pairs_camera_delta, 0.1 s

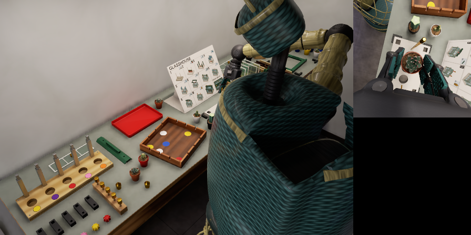R 280 -145 1729, -24 89 40, -71 -44 55, 48. Base. Camera 1134, 0 -79 -62

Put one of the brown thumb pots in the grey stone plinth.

position x=+0 y=+37 z=+29 rotation rx=+0.3 ry=+0.0 rz=+0.1 grip=-2 | base forward=+0 left=+0 turn_left=+0.0
